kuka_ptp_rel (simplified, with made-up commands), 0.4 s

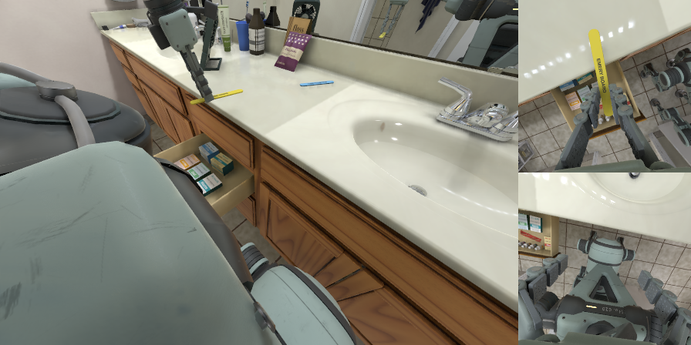R joints 145 15 -91 94 -36 98 -98, 329 46 1092, 0 0 -100, 0 -100 0, 116. L joints 68 120 -52 122 110 -88 -3, 317 495 890, 21 -3 -98, -18 -98 -1, 17. Torso joints 233. Head 48 49. Camera 120 58 1091, 44 49 -75, 75 -66 0

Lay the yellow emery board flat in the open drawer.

L: PTP_REL {A1 6.63, A2 13.17, A3 -16.75, A4 9.20, A5 -2.68, A6 8.48, A7 -12.83}
L: GRIP(11.7)
